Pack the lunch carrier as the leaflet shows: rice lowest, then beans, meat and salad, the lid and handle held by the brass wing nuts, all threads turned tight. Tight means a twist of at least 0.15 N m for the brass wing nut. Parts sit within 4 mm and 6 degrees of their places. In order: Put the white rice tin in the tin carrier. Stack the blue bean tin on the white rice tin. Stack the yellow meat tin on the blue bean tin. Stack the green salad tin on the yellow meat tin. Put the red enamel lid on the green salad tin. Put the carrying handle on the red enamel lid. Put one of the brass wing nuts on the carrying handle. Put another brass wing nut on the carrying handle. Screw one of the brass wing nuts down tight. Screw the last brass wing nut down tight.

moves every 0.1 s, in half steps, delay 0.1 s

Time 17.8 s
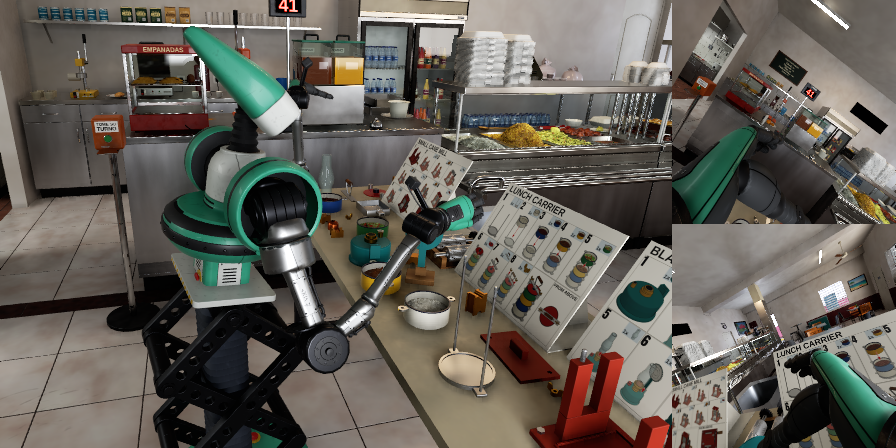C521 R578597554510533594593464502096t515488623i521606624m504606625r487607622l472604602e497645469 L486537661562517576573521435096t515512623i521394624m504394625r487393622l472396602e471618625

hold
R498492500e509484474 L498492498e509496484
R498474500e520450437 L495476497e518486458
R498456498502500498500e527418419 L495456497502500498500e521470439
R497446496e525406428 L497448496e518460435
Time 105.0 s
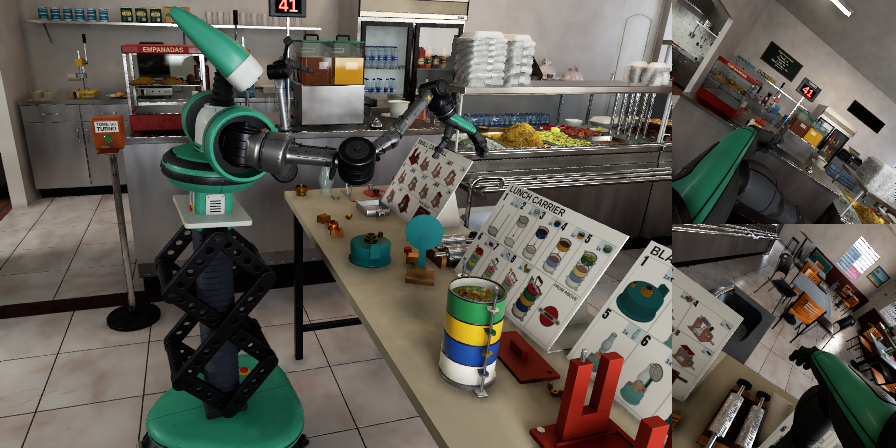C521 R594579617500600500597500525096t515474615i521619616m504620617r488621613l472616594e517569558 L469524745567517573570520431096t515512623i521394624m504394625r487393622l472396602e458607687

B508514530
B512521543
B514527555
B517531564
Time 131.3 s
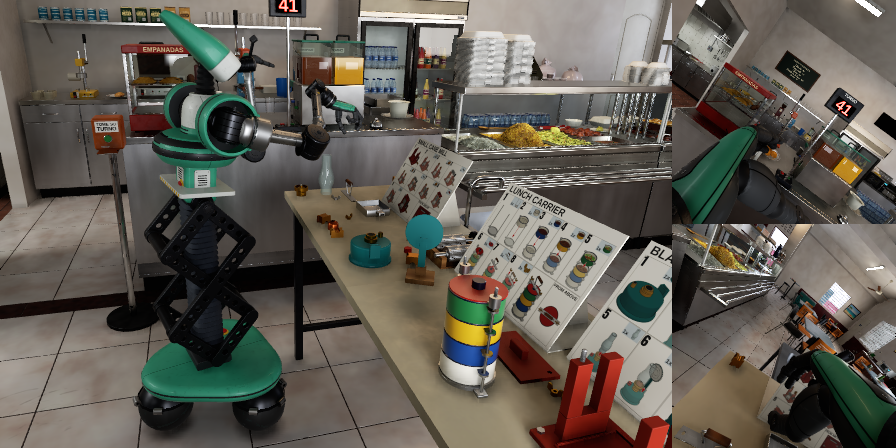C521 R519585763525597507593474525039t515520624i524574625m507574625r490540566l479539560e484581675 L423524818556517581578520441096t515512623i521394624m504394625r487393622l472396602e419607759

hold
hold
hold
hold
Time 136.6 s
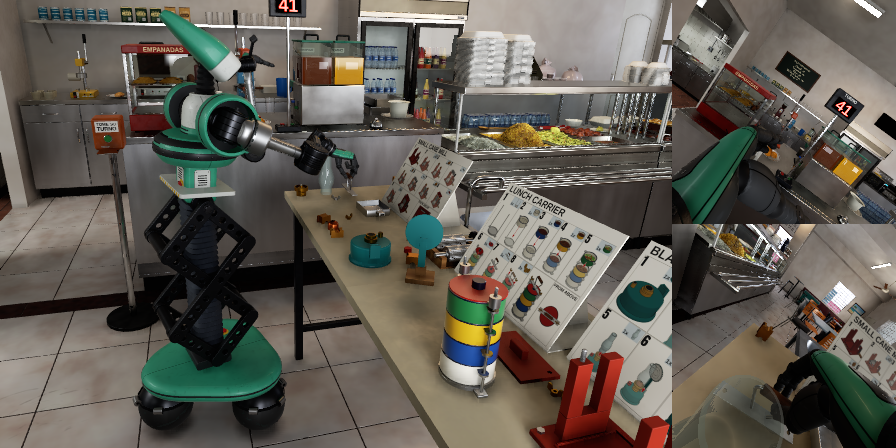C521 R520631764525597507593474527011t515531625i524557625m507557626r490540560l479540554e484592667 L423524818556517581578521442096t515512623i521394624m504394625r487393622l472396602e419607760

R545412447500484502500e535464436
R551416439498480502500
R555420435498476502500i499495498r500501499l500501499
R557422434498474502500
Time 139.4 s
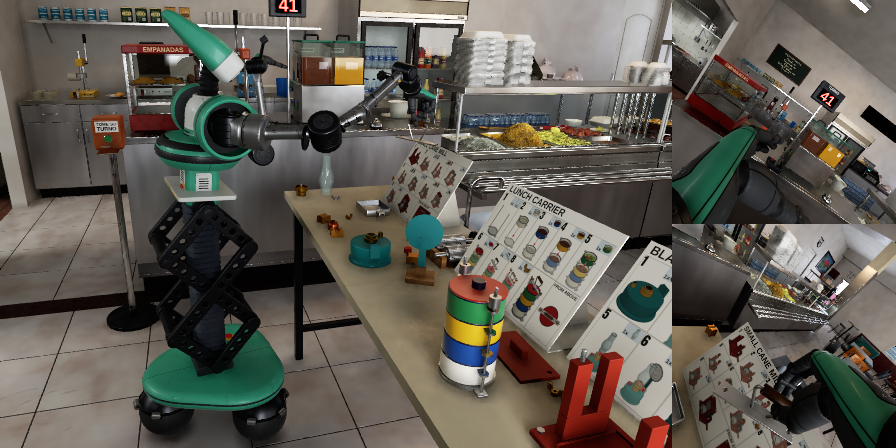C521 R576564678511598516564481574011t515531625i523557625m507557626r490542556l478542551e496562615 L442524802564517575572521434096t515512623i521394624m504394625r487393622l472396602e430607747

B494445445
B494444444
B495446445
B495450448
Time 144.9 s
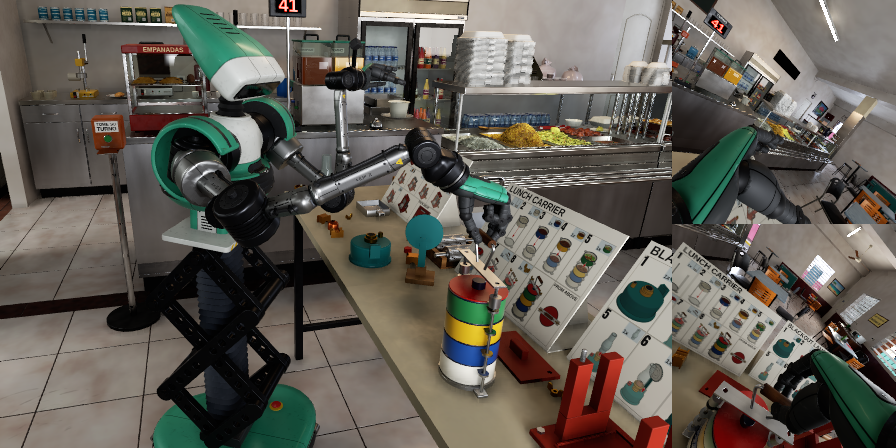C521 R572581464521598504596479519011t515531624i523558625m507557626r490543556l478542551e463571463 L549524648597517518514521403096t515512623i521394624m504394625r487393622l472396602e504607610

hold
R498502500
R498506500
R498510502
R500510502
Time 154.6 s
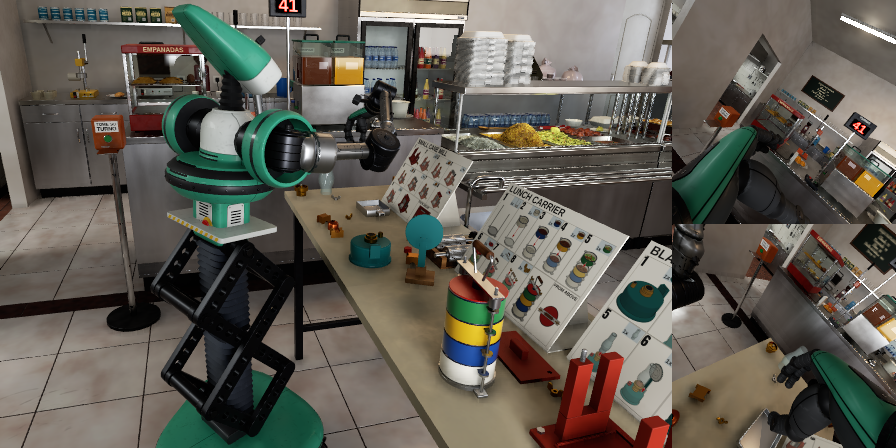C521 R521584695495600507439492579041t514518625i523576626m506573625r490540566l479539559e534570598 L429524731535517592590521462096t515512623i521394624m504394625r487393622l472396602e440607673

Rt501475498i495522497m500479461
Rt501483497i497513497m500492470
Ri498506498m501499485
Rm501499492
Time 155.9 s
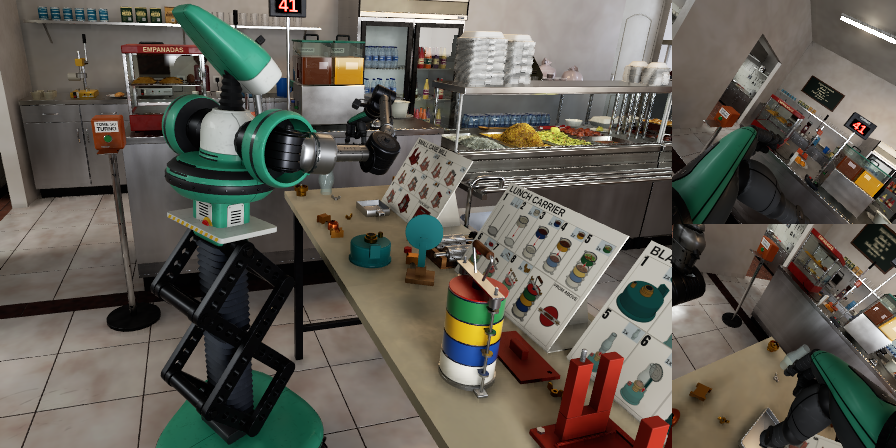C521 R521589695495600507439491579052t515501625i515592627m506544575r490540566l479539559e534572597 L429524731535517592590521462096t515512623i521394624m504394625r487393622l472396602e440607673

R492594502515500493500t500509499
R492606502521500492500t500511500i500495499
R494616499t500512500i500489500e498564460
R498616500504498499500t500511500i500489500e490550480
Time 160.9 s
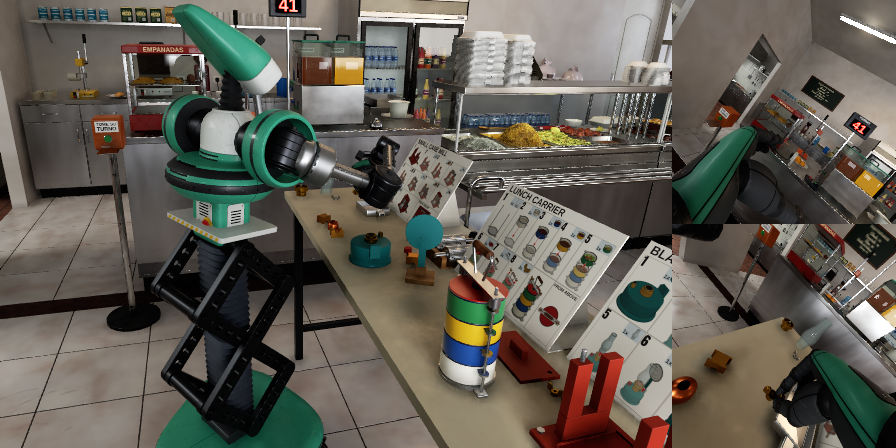C521 R527624687492599512445486583000t515538624i517554626m506543568r490541561l479540555e534593584 L430524731535517592590521462096t515512623i521394624m504394625r487393622l472396602e440607673

R546412444514540508500i501494498m500500499r500501499e528478411
R546412444513542506500t501507498i501493498r500501498l500500499
R546412444515542505500m500501498
R546414444515542505500m500501498r500501498l500501498
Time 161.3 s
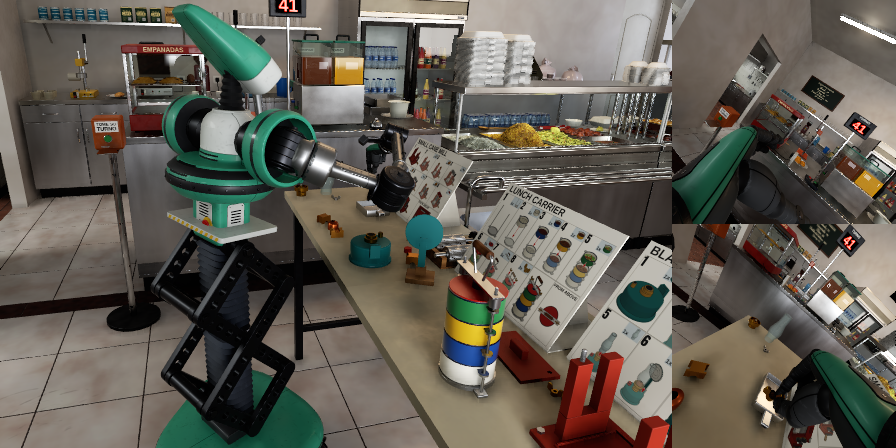C521 R536606677493597524472475593000t515539624i517553626m506544567r490542559l478540554e540589565 L430524731535517592590521462096t515512623i521394624m504394625r487393622l472396602e440607673

R546416444515540503500m500501498
R546414444515538501500
R546414444515536501500
R544414445512532500500
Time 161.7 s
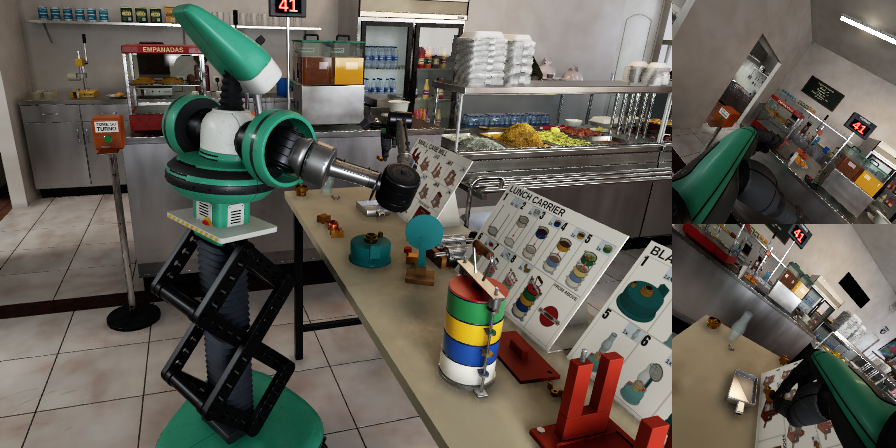C521 R546588666500593536499464593000t515539624i517553626m506545565r490542558l478541552e542583550 L430524731535517592590521462096t515512623i521394624m504394625r487393622l472396602e440607673

R541420449510526500500
R538426456506518499500t501505498i501495498
R530442468504510499500t501504499i501496499m500499501r500500501l501499501
R522456477m500499502
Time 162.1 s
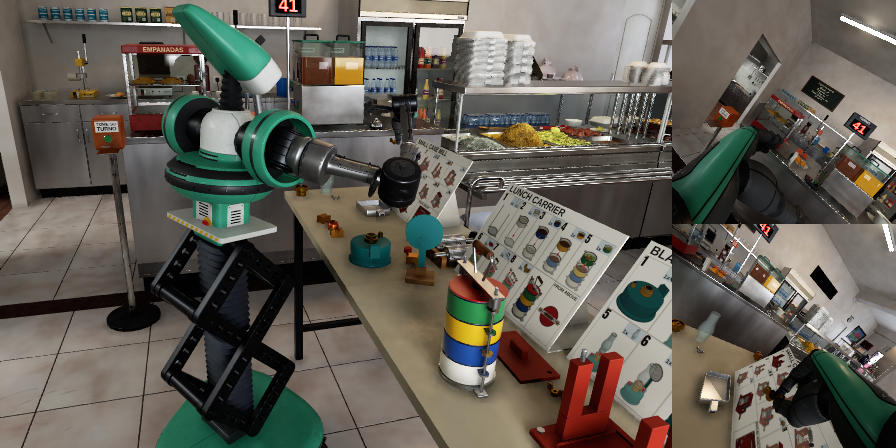C521 R555572656507591541514458590000t515538624i517553626m506545565r490542558l478541552e541577540 L429524731535517592590521462096t515512623i521394624m504394625r487393622l472396602e440607673

R510478488r500499502l501499502
R503492495i500496498m500500502
hold
hold
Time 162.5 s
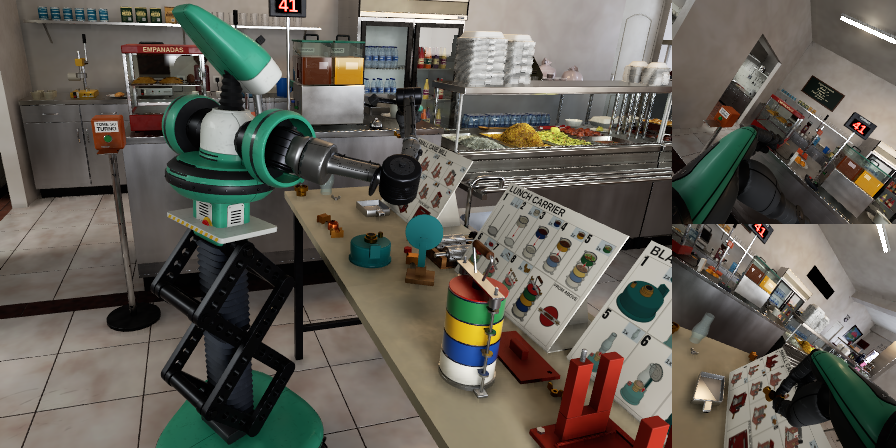C521 R557568654507591542515458589000t515538624i517553626m506544567r491541560l479540554e541575539 L429524731535517592590521462096t515512623i521394624m504394625r487393622l472396602e440607673

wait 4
R500500500
hold
hold
hold
L498498502500500502500
L499496504503498506500
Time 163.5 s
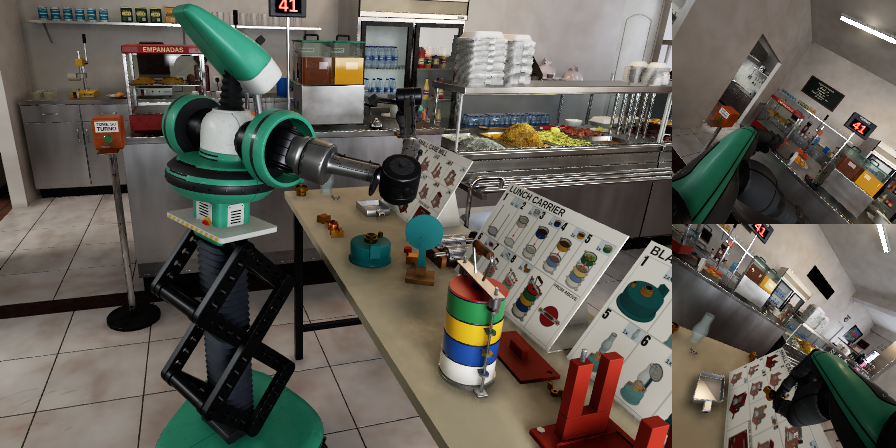C521 R557568654507591542515458589000t515538624i516554625m506544568r490541560l479540554e541575539 L429524731535517592590521462096t515512623i521394624m504394625r487393622l472396602e440607673

L498492509506496509500e481506518
Re499494496 L496490513508494511500e470508526
L495486517511494514500e461510532
L496484519514492520500e453510533
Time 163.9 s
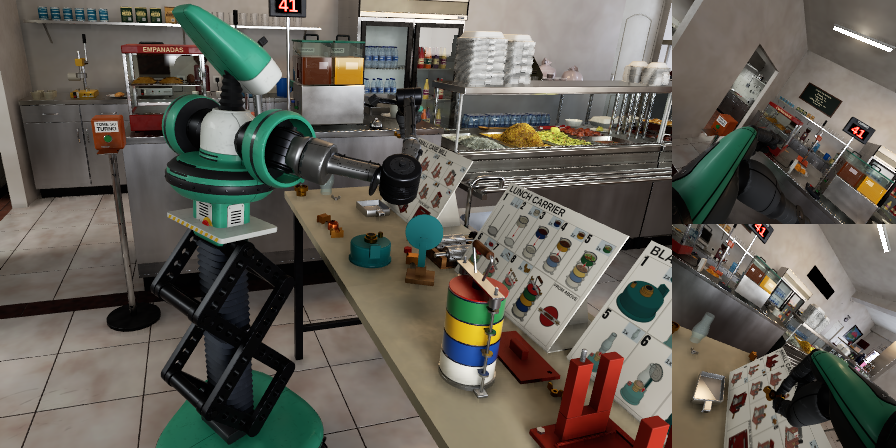C521 R557568654507591542515458589000t515538624i516554625m506544568r490541560l479540555e541575539 L429522733531515594590528466096t515512623i521394624m504394625r487393622l472396602e436608676

R498502500 L496482521515492524500e446510537
L498480523515490526500e437508541
L499480527516490530500e427504543
L497478529519490533500e417502544
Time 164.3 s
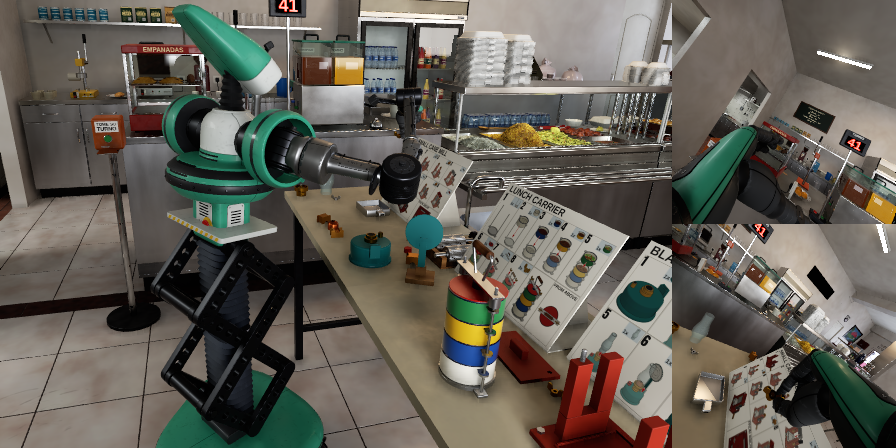C521 R557568654507591542515458589000t515538624i516554625m506544568r490541560l479540554e541574538 L428518738522510597585546476096t515512623i521394624m504394625r487393622l472396602e425610684

L498478533519490535500e409496544
L500478533519490537500e402490541
L502478534518490539500e397482538
L503480536518490541500e392474533
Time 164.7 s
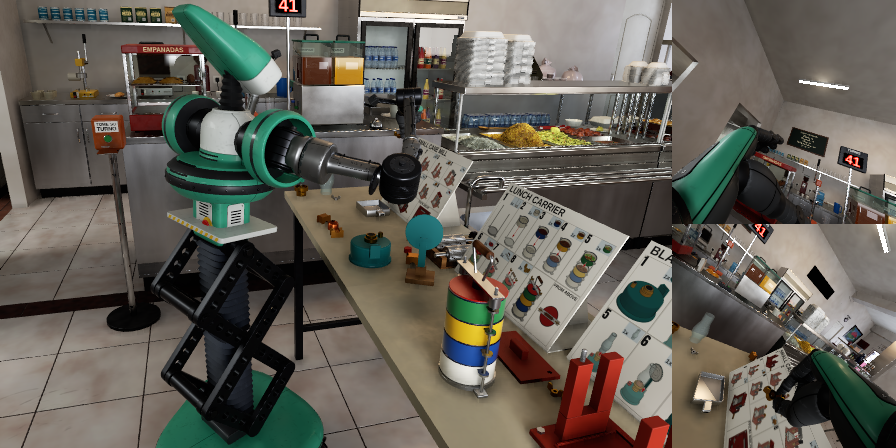C521 R557568654507591542515458589000t515538624i516554625m506544568r490541560l479540554e541574538 L427513744513502599571569490096t515512623i521394624m504394625r487393622l472396602e407609693

L508480539521492545500e387468528
L517480544529502545500e379466515
L535486544537518546500e382470502
L552496537537534544500e392472490
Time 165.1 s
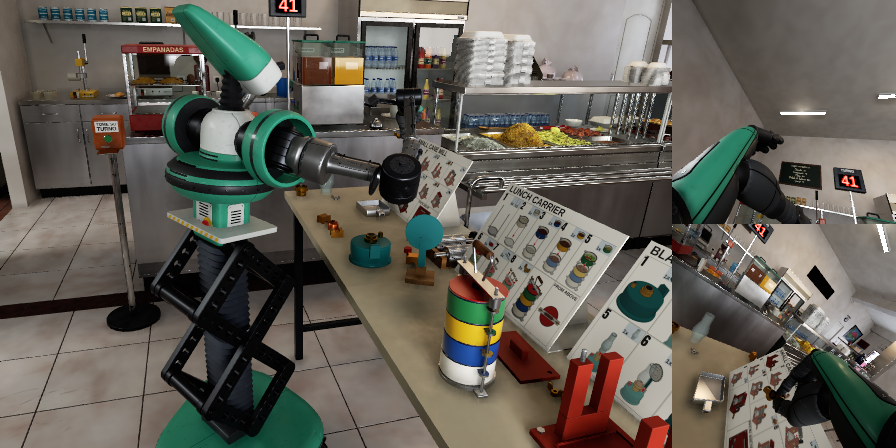C521 R557568654507591542515458589000t515538624i516554625m506544568r490541560l479540554e541574538 L430508753512488599546589505096t515512623i521394624m504394625r487393622l472396602e384603698

L566516528529544543500e408472485
L573534521521550545500e420466485
L576556514511554547500e428464485
L573572508499556549500e434458486
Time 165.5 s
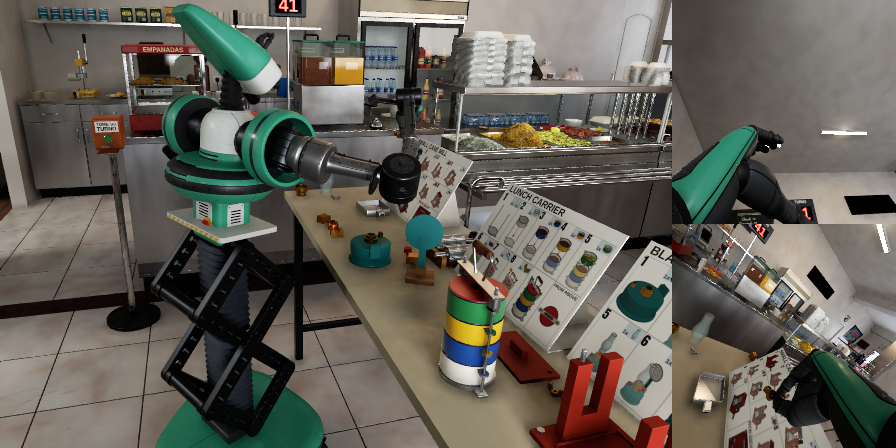C521 R557568654507591542515458589000t515538624i516554625m506544568r490541560l479540554e541574538 L446512758546479586518597514096t515512623i521394624m504394625r487393622l472396602e365596696

L566584504489554551500e443454489
R500498500 L555592498482550552500e451450491
L544600494477546551500e462450493
L533600490473540548500
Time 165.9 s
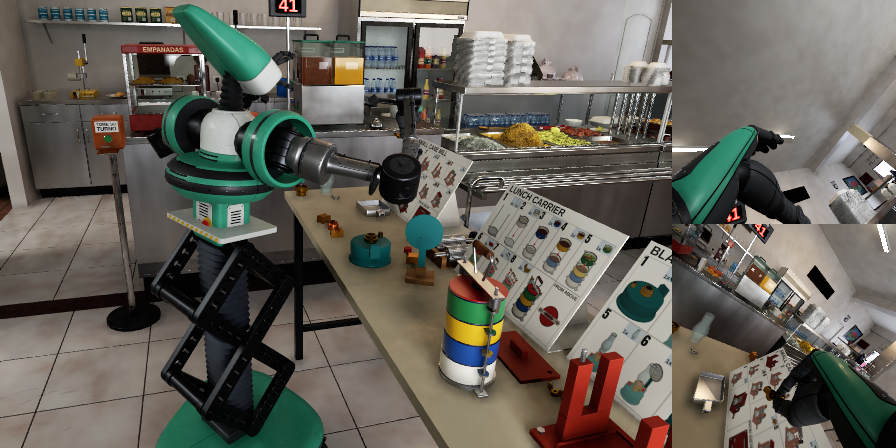C521 R557568654507591542515458589000t515538624i516554625m506544568r490541560l479540555e541574538 L460530758577508564485599505096t515512623i521394624m504394625r487393622l472396602e353587694

L520598490468534547500
L512592488468530545500
L504582487469524541500
L499572486472518536500
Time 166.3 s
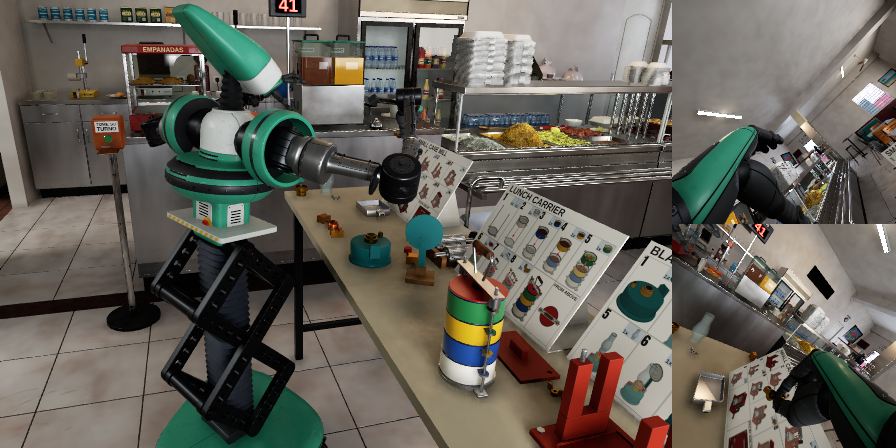C521 R557568654507591542515458589000t515538624i516554625m506544568r490541560l479540555e541574538 L465552755580545539454588492096t515512623i521394624m504394625r487393622l472396602e348578693

L495560487475514531500
L494548489479510527500
L492536491484506521500
L495524493490504514500
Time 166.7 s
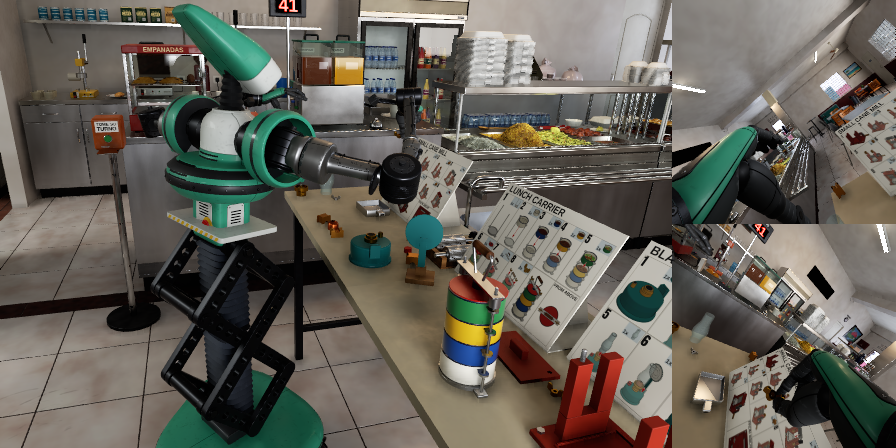C521 R557568654507591542515458589000t515538624i516554625m506544568r490541560l479540555e541574538 L464565752571567522436575483096t515512623i521394624m504394625r487393622l472396602e346570693

L497512496495502507500
hold
hold
hold
B499498496
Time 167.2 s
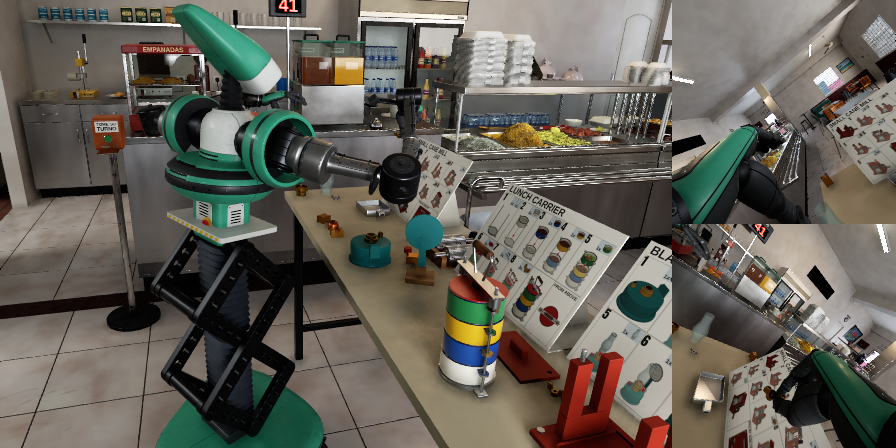C521 R557568654507591542515458589000t515538624i516554625m506544568r490541560l479540555e541574538 L463567751568571519432571481096t515512623i521394624m504394625r487393622l472396602e346568693

B497492487
L500498498 B494485475
Rt500505498 B491478463
B488472451
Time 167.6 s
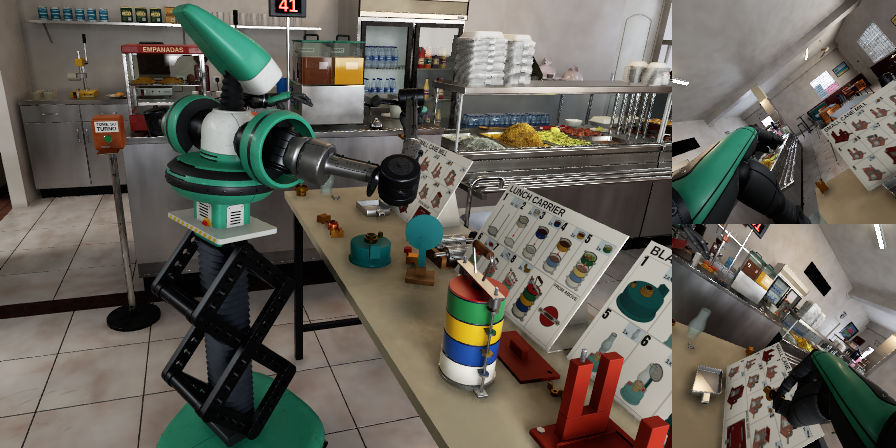C521 R561568645509591541519458589000t515538624i516554625m506544568r490541560l479540555e540574532 L472568746569570515431571484096t515512623i521394624m504394625r487393622l472396602e351569693

B485466441
B483462433
B481458427
B479456422
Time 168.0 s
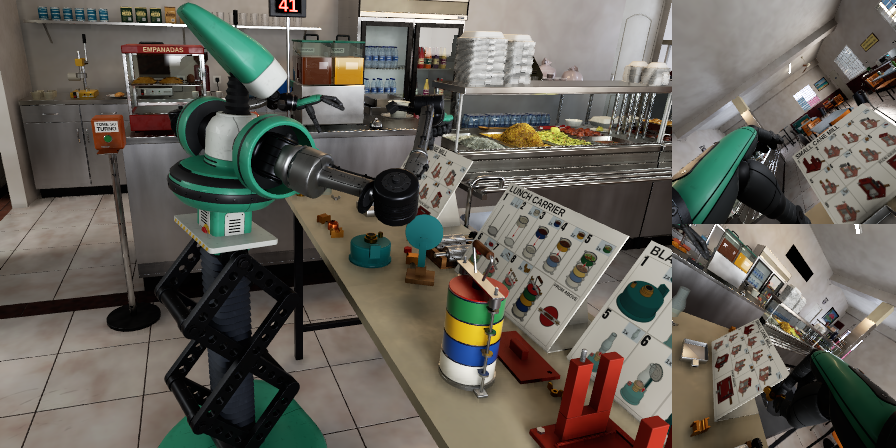C521 R574568605516591539534458584000t515539624i516554625m506544568r490541560l479540555e534574501 L503567721571571503429571497096t515512623i521394624m504394625r487393622l472396602e373569690

B478454419
B478454417
B479454418
B479456421
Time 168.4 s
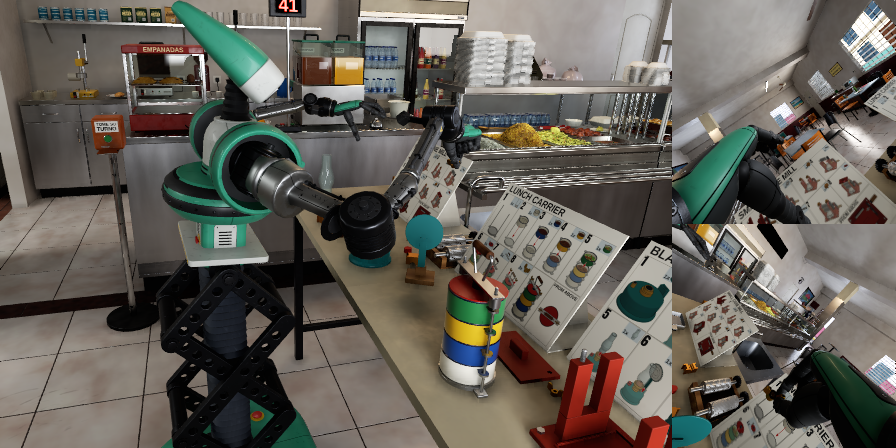C521 R579568551525591534553458574000t515539624i516554625m506544568r490541560l479540555e517574459 L537567679570571487431571513096t515512623i521394624m504394625r487393622l472396602e403569681

B481458427
B483462434
B485467442
B488473452
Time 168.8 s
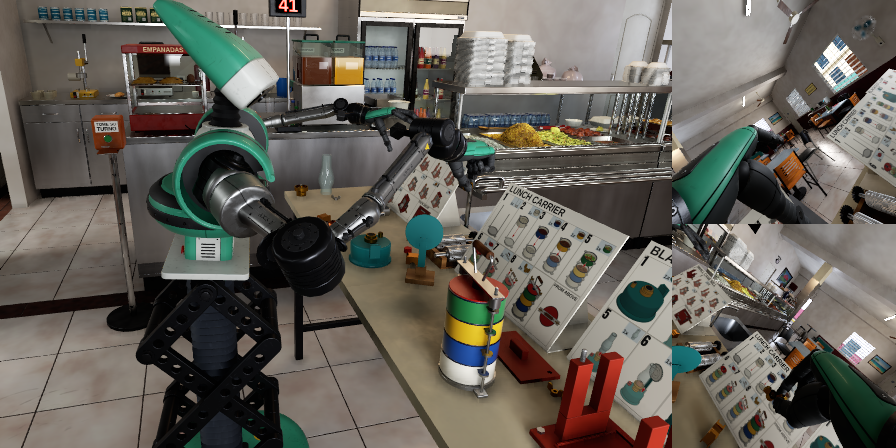C521 R573568503531590529567457561000t515539624i516554625m506544568r490541560l479540555e492574425 L558567637565571473435571527096t515512623i521394624m504394625r487393622l472396602e428569666

B491479463
B494486475
B497492487
B501496492
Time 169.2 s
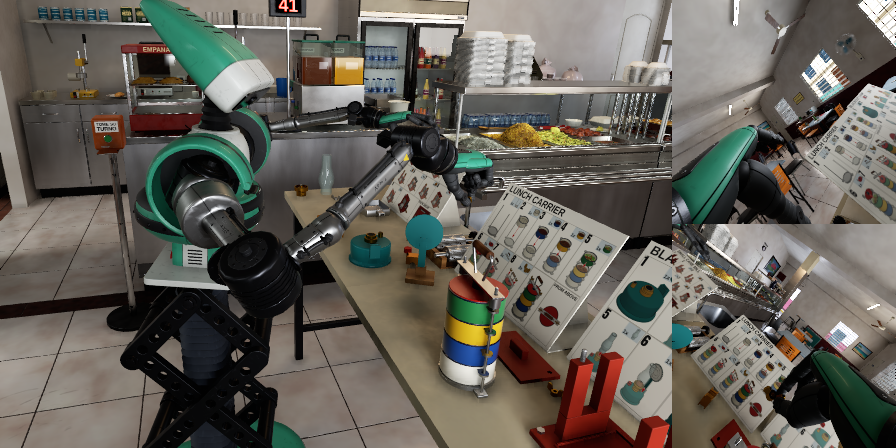C521 R567568481534590526572457555000t515539624i516554625m506544568r490541560l479540555e476574409 L565567616563571467438571534096t515512623i521394624m504394625r487393622l472396602e439569656

B507495487
B512490475
B518484463
B522478451
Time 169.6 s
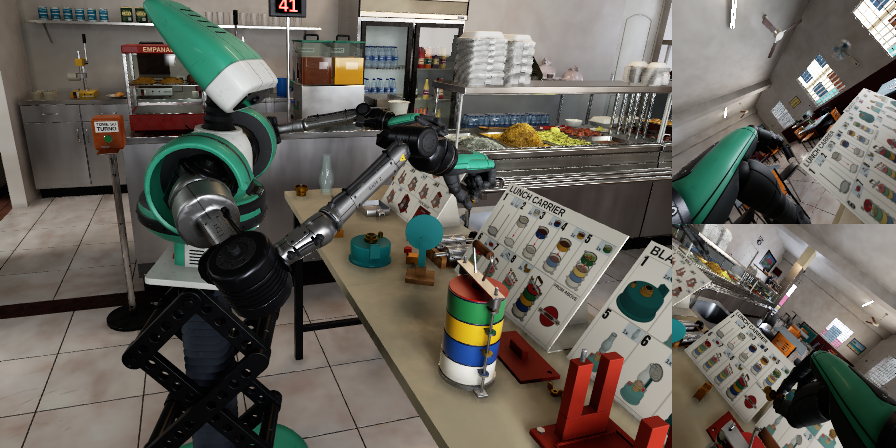C521 R567568473535591523575458551000t515539624i516554625m506544568r490541560l479540555e474574405 L572567608561570463440571536096t515512623i521394624m504394625r487393622l472396602e447569653

B526474441
B529470433
B533468427
B535465422
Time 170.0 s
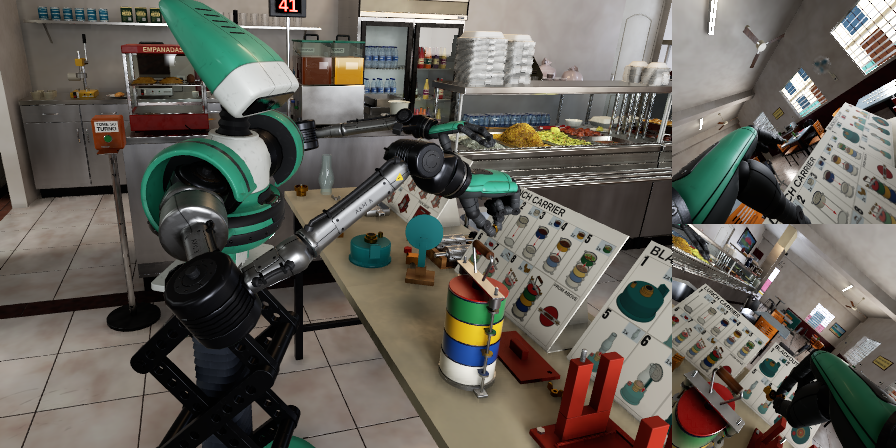C521 R567568438539591517583458537000t515539624i516554625m506544568r490541560l479540555e464574389 L595567570554571454447571546096t515512623i521394624m504394625r487393622l472396602e477569638

B535464418
B535463417
B535464418
B534465422
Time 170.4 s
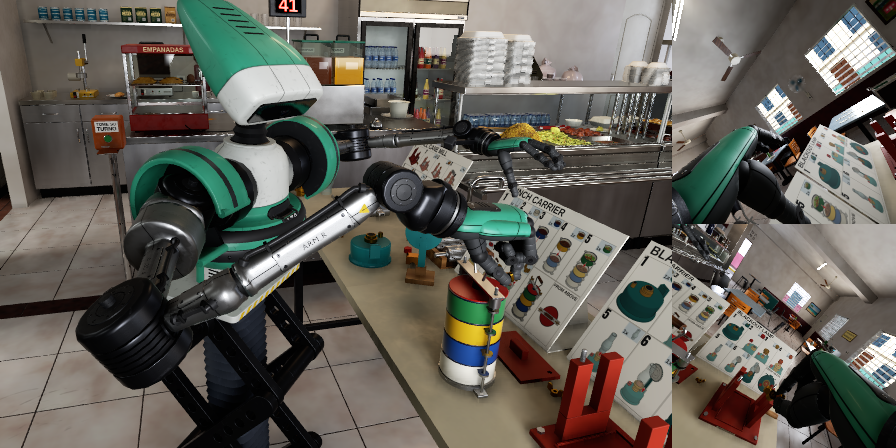C521 R558568393541591508589458517000t515539624i516554625m506544568r490541560l479540555e446574371 L616567515541571443459571557096t515512623i521394624m504394625r487393622l472396602e516569610

B532468427
B529471434
B526476443
B521480453
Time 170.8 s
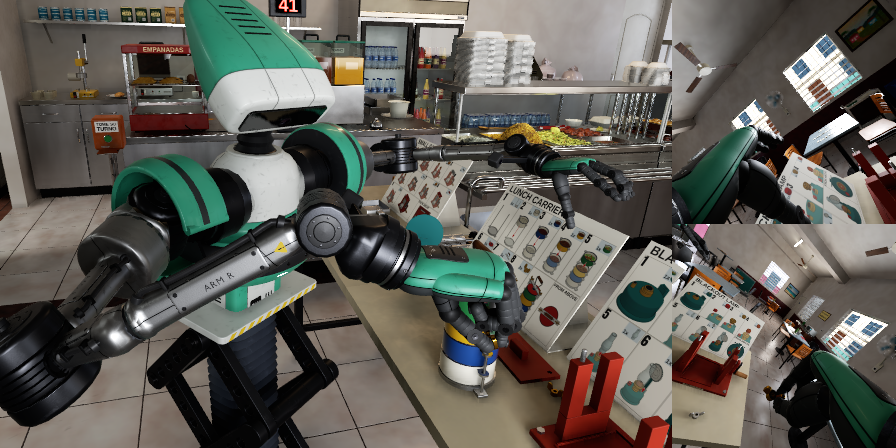C521 R541569357542591500591458499000t515539624i516554625m506544568r490541560l479540555e426574357 L622567465529571436471571565096t515512623i521394624m504394625r487393622l472396602e545569576

B516485464
B511490476
B506495488
hold
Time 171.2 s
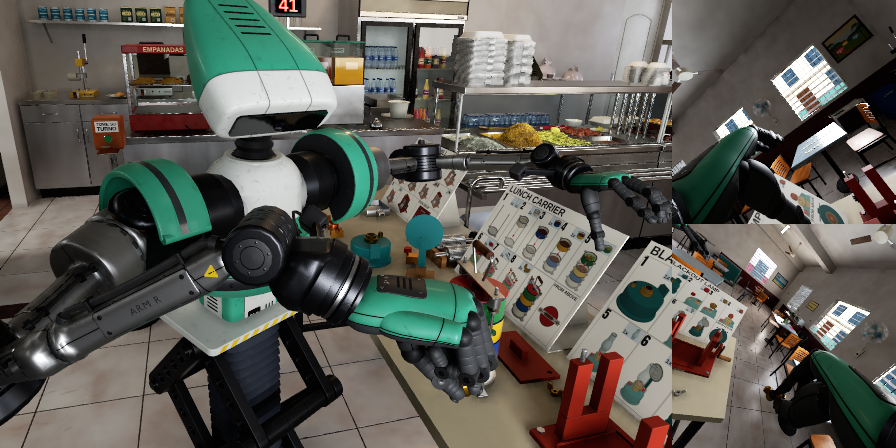C521 R530569342542591496590458490000t515539624i516554625m506544568r490541560l479540555e415574352 L622567441523571433478571567096t515512623i521394624m504394625r487393622l472396602e557569556

hold
hold
hold
hold
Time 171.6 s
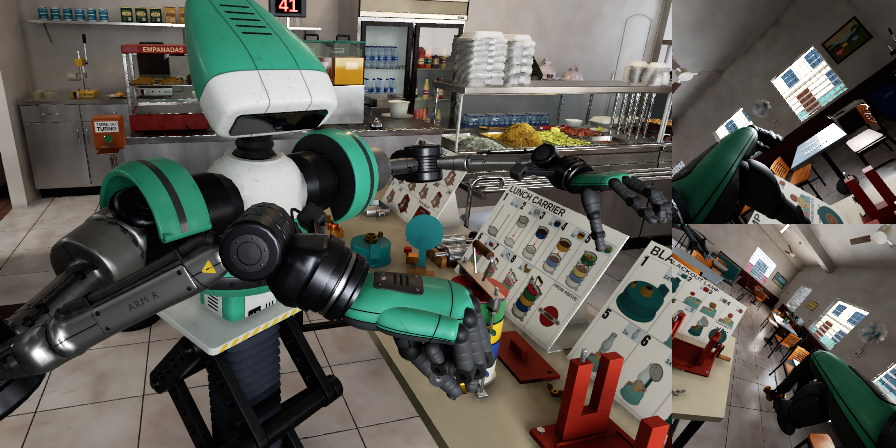C521 R530568342542591495590458490000t515539624i516554625m506544568r490541560l479540555e414574352 L622567442523570433478571567096t515512623i521394624m504394625r487393622l472396602e557569555

hold
hold
hold
hold
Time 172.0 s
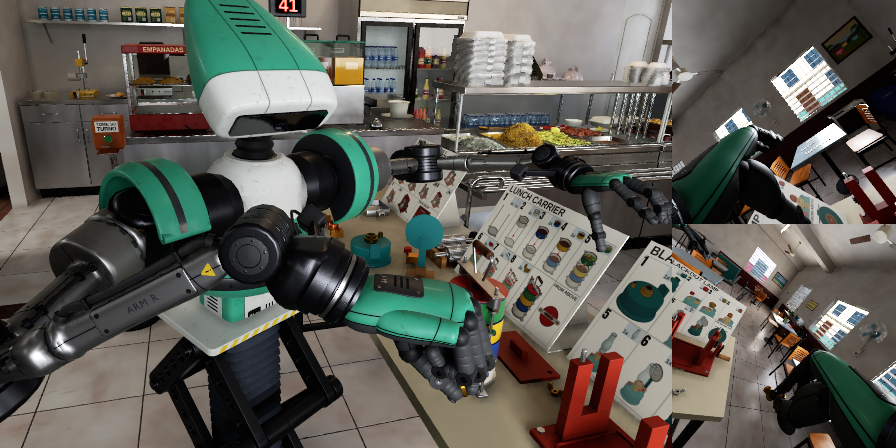C521 R530568342542591495590458490000t515539624i516554625m506544568r490541560l479540555e414574352 L622567441523571433478571567096t515512623i521394624m504394625r487393622l472396602e557569555

Li499500500m500504500
Li498500500m500524497r500516501l500505502
Li496500500m501551480r500544493l502529507
Li495500500m502555456r502562465l506558491
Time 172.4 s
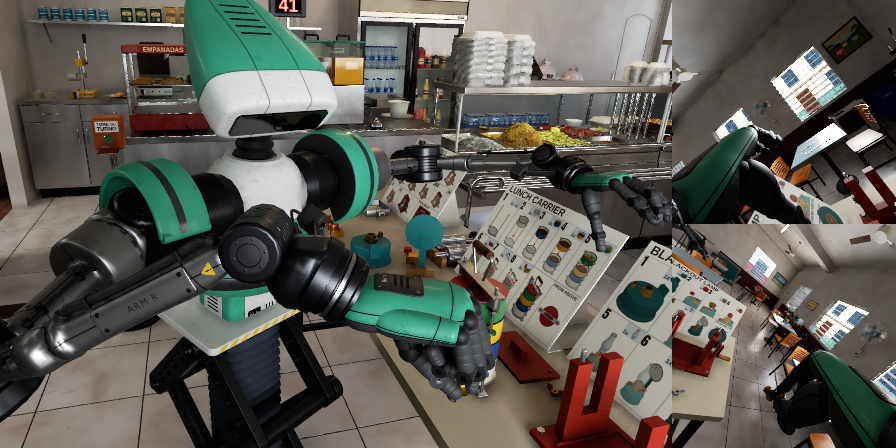C521 R530568342542591495590458490000t515539624i516554625m506544568r490541560l479540555e414574352 L622567441523571433478571567095t515512623i520394624m504410624r487403623l472399604e557569555

Lm502534456r503548448l507559463
Lm501512473r502520457l505533455
Lr501504481l501506468
Lm500501495l500499489
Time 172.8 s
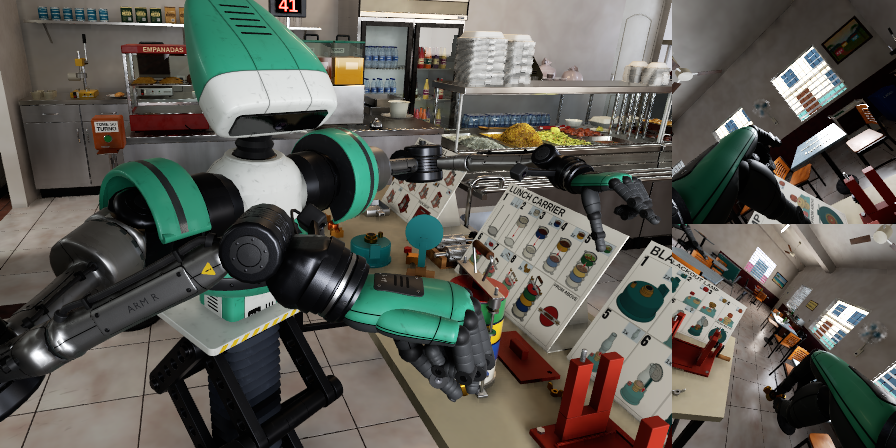C521 R530568342542591495590458490000t515539624i516554625m506544568r490541560l479540555e414574352 L622567442523571433478571567071t515512623i515396624m506456578r490459572l479462568e557569555

Lt500499500i500502500r500500495l500500495
L496514503t500493501i500507501
L493534505502502500500t500488501i500512500
L478552514506514501500t500485501i500508499r500500499
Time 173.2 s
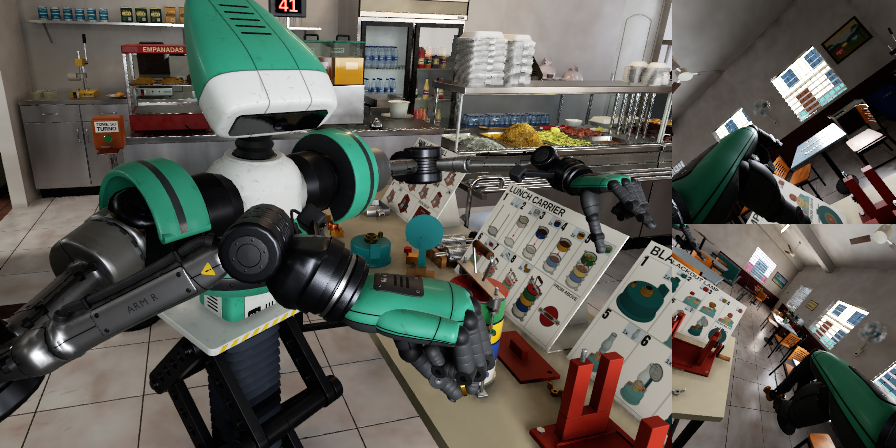C521 R530568342542591495590458490000t515539624i516554625m506544568r490541560l479540555e414574352 L621569442523571433478571567063t515508624i515404627m506456574r490460566l478461560e557570555

L464560525513526502500t500487500
L464570525520538498500t500487500i500506499
L475580517523544494500t500487500i500511500e513502485
L485580507521548484500t500487500i500513500e524492477
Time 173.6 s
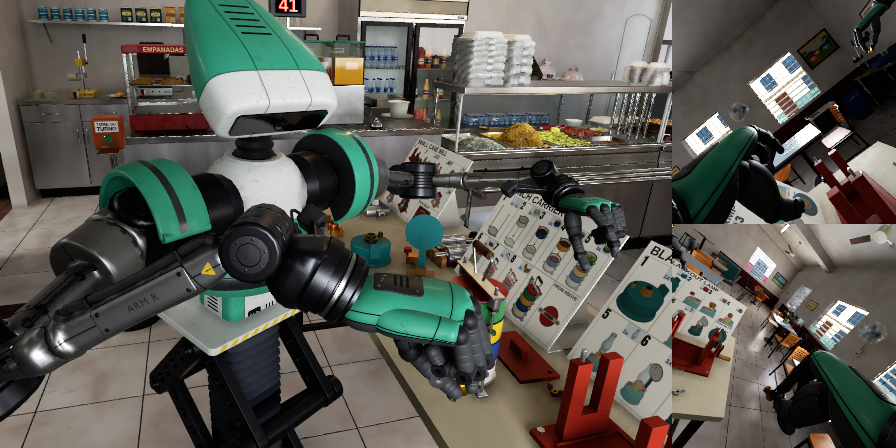C521 R530568342542591495590458490000t515539624i516554625m506544568r490541560l479540555e414574352 L615583446511577438493563577042t515491624i515413625m506456574r490460566l478461560e555580555

L493576503518546476500t500490500i500513500e525508469
L494570501516544468500t500491500i500512500
L494568501516540466500t500492500i500511500
L492570500519540470500t500492500i500504500
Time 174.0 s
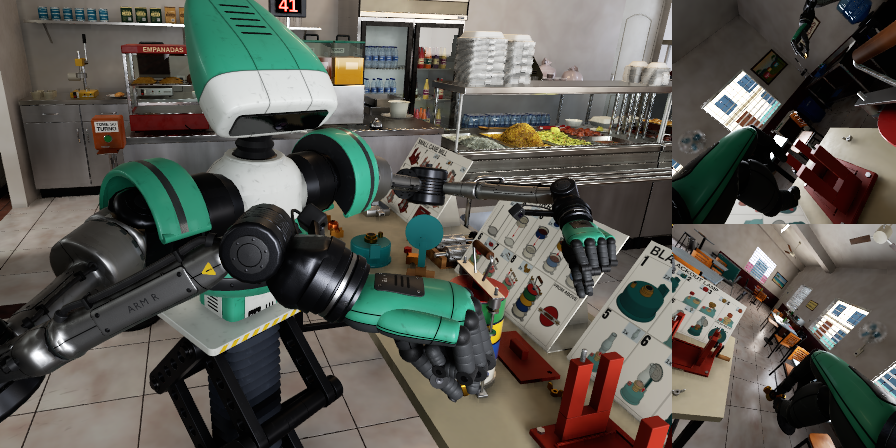C521 R530568342542591495590458490000t515539624i516554625m506544568r490541560l479540555e414574352 L614599447507584446528550582021t515478624i515429625m506456574r490460566l478461560e560582549

L494570499524542475500t500497500i500504500
L497572496527544483500t500497500
L499576496532544488500t500496499i500506499l501500499
L499586496533544492500t500499500i500501500
